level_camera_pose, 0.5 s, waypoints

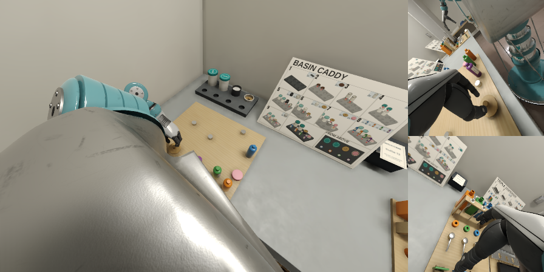R 535 336 -155, 1 100 0, 83 -1 56, 96, tips 15 -12 123, 21 106 124, 4 106 125. L -128 474 292, 0 100 0, -90 0 44, 14, tips 15 -25 124, 15 -66 125, 6 -44 73. Base. Camera 538, 0 82 57, 100 0 0
R634584211501600500583499556096t500500500i500500500m500500500 L468618323500600500410500544014t500500500i500500500m500500500 B500500500

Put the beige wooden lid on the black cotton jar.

L468619323500600500410500544016t500500501i500497500m500500501
